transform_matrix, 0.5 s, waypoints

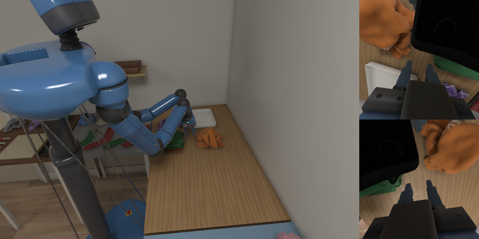R 552 -2 118, 17 -5 -98, 87 -46 17, 35. L 604 105 117, 14 -9 -99, -89 42 -17, 35. Camera -58 -892 895, 44 73 -53, 84 -54 -5
right matrix: 0.462 0.871 0.168 0.552 0.886 -0.461 -0.050 -0.002 0.034 0.172 -0.984 0.118; gripper: 0.035
left matrix: -0.428 -0.893 0.143 0.604 -0.904 0.418 -0.094 0.105 0.024 -0.169 -0.985 0.117; gripper: 0.035

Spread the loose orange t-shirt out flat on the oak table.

right matrix: 0.748 0.627 0.217 0.578 0.647 -0.762 -0.026 -0.047 0.149 0.160 -0.976 0.132
left matrix: 0.053 -0.984 0.173 0.638 -0.993 -0.071 -0.098 0.108 0.109 -0.166 -0.980 0.115
